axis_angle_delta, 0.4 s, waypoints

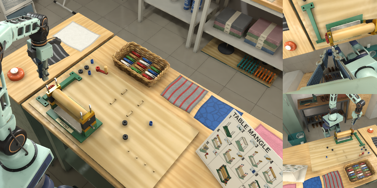R 379 92 268, -16 6 -98, -31 -95 -1, 16. Base. Camera -270 -619 1253, 58 20 -79, 37 -93 3

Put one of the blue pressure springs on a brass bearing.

position: 0.5 -1.6 -0.1; rotation: -0.49 0.24 -0.84 0.8; gripper: 1.0
base: 0.0 0.0 0.0
